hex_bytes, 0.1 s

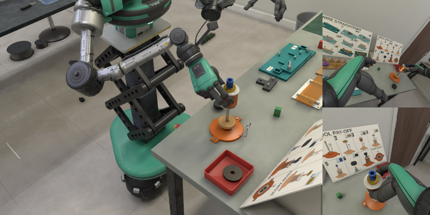R 154 627 737, 63 78 0, 0 0 -100, 44, tips 15 18 124, 23 77 125, 6 76 125, -10 43 56, -22 41 51. L 323 534 1081, -57 49 -66, -74 4 67, 96, tips 15 12 123, 21 -106 124, 4 -106 125, -13 -107 122, -28 -104 102. Camera 779, -5 67 74, 100 7 0

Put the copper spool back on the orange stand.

7D87FA837800800800B3C800800800800800800800800800800800800800800800800800800800800800000800800800800800800800800800800800800800800800
